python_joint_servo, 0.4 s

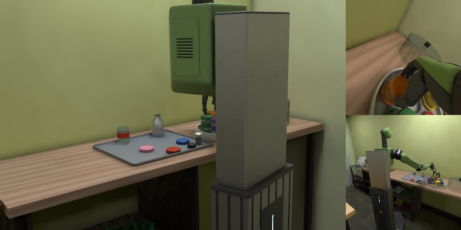R joints 33 45 53 -86 76, 474 -650 99, 0 0 -100, -20 -98 0, 58, tips 15 10 125, 24 83 125, 6 82 126, -10 42 56. Torso joints 796. Base. Camera -630 952 496, 63 -75 -21, -77 -64 -3
arm.servo_j([0.581, 0.778, 0.934, -1.496, 1.332])
arm.gripper.move(0.058)
arm.move_thumb(0.015, 0.010, 0.125)
arm.move_index(0.024, 0.083, 0.125)
arm.move_middle(0.006, 0.082, 0.126)
arm.move_ring(-0.010, 0.042, 0.056)
torso.move(0.796)
base.move(0.000, 0.000, 0.000)

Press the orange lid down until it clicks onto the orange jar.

arm.servo_j([0.601, 0.790, 0.959, -1.553, 1.338])
arm.gripper.move(0.068)
arm.move_thumb(0.015, 0.005, 0.125)
arm.move_index(0.024, 0.089, 0.125)
arm.move_middle(0.006, 0.088, 0.126)
arm.move_ring(-0.010, 0.041, 0.061)
